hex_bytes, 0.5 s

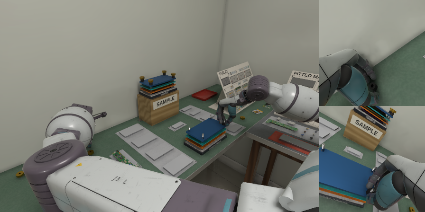R 326 512 849, -3 100 2, -50 -3 86, 8, tips 21 43 153, 34 73 154, 8 69 154. L -395 596 815, 0 100 0, 61 0 -79, 34, tips 21 -30 153, 34 -85 154, 9 -86 154. Base. Camera 1466, -1 44 90, 100 3 0

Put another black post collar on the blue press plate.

800800800800800800EFD7E576682981986E81D804845813800800800800800800CA47FF7BB80280082B800800834800800800800
